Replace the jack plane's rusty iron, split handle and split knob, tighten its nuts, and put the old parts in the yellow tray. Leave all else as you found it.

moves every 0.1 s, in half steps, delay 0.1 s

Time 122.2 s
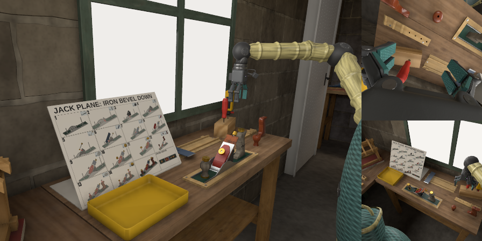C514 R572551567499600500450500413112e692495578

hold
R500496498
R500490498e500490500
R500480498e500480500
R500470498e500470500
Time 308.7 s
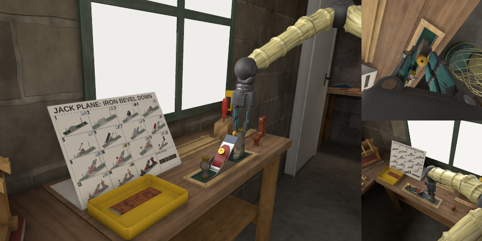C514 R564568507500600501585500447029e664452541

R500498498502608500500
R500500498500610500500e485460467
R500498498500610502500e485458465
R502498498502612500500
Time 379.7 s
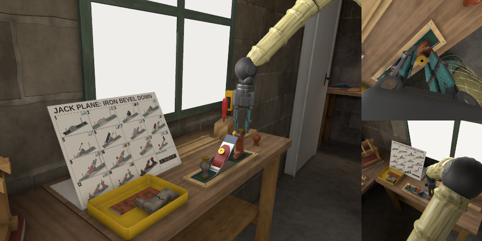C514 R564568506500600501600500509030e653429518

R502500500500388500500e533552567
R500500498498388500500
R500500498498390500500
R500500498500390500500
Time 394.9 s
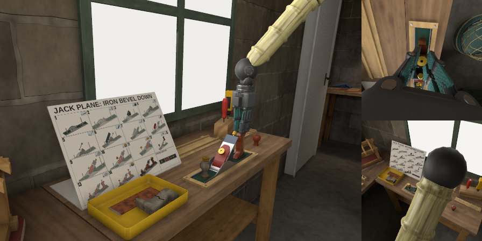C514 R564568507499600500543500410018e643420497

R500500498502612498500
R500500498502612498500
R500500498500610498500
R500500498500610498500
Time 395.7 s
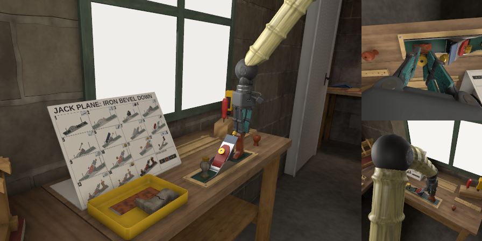C514 R564568507499600500405499469018e627417464

R500500498502610498500
R500500498502612498500e462522421
R500500498500612498500
R500500500500612498500
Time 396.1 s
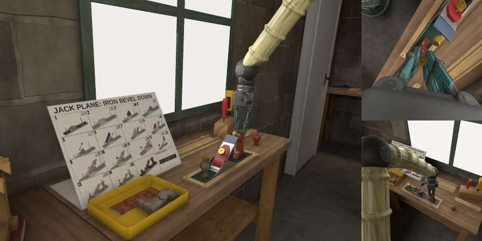C514 R564568507499600500414499550018e620421447

R500498500500586498500
R500498498500542498500
hold
hold
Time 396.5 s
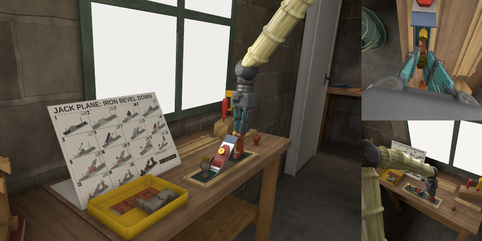C514 R564568506499600500440499580018e616425440

R500498500500498498511
hold
hold
hold
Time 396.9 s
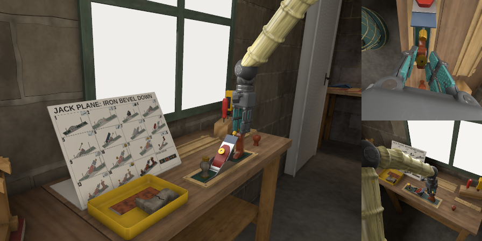C514 R564568506500600500440500580030e616425439

R502500500500492500500
R502500500500452500500
R502500498500410500500
R500500500500392500500
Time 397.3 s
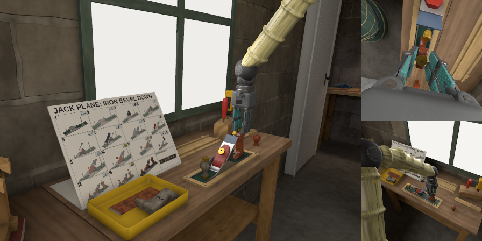C514 R564568506500600501422500563030e617424442

R500500500500388500500
R500498498498388500500
R500498498498388500500
R500498500500388500500
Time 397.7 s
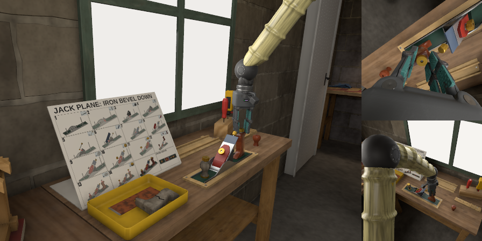C514 R564568506500600501404500473030e627418462

R500500500500390500500
R500500498498388500500
R500500498498388500500
R500500500500390500500
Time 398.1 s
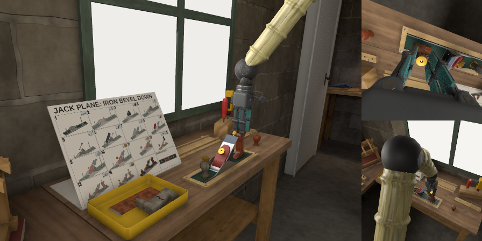C514 R564568506500600501447500415030e632417475

R500498500500390500500
R500498498498388500500
R500498498498388500500
R500500500500390500500
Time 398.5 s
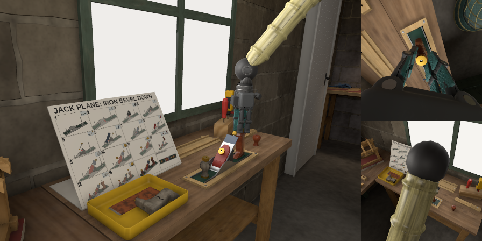C514 R564568506500600501529500404030e640419492

R500500500500390500500
R500500498498388500500
R500500498498388500500
R500500500500388500500
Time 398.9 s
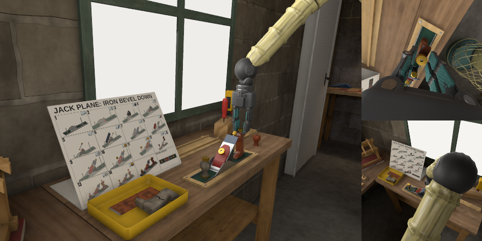C514 R564568506500600500591500458030e648424508

R500500500500388500500
R500500498500388500500
R500500498498388500500e533550565
R500498498498390500500
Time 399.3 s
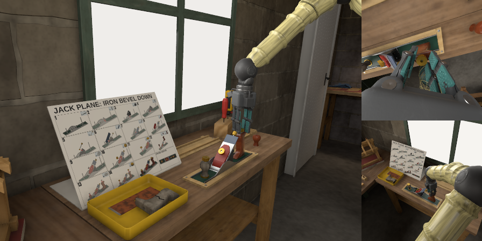C514 R564568506500600501592500540030e655433523

R500500500500390500500
R500500498500388500500e522548548
R500500498500396500482
R500500500498434500500
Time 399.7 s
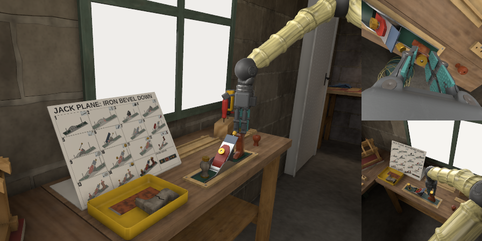C514 R564568507500600501524499597029e661446536

hold
R500498498500498500500
R500498498502508500500
R500498498500546500500
